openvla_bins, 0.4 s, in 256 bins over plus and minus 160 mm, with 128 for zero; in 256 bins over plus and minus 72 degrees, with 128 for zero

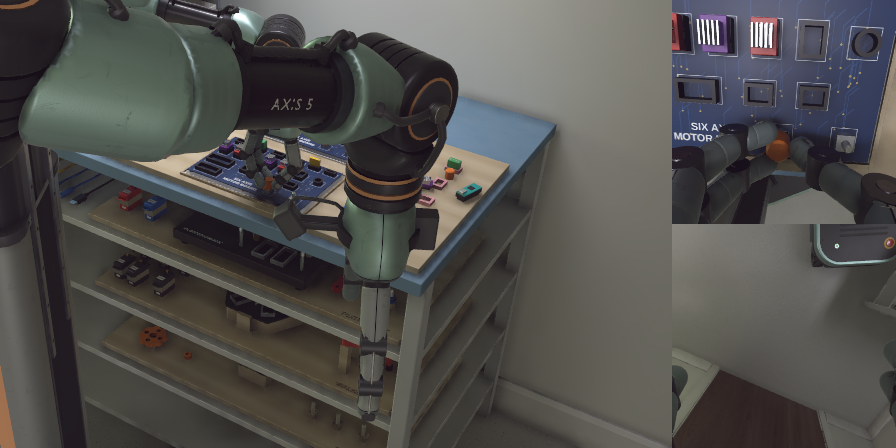R 26 99 786, -7 83 55, 0 -56 83, 126, tips 0 -75 146, 12 74 147, -12 74 147. L -104 -72 1460, -10 81 58, 86 36 -35, 6, tips 0 11 145, 12 -12 146, -12 -11 146. Base. Camera 1584, 6 -83 -55

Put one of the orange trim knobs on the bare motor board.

128 128 128 128 128 128 255 128 128 128 128 128 128 128 128 128 128 129 129 128 128 128 25 128 133 129 128 123 129 128 124 128 128 128 128
